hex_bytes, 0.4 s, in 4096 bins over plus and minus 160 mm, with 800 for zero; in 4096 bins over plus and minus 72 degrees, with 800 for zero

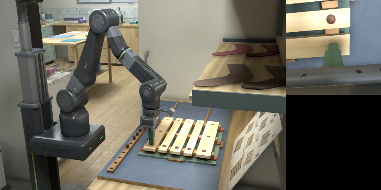R 26 615 1281, 0 100 0, -30 0 -95, 0. Base. Camera 685, -1 30 95, 100 2 0

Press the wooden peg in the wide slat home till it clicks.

7FC7FD7F2800800800FEF800800800
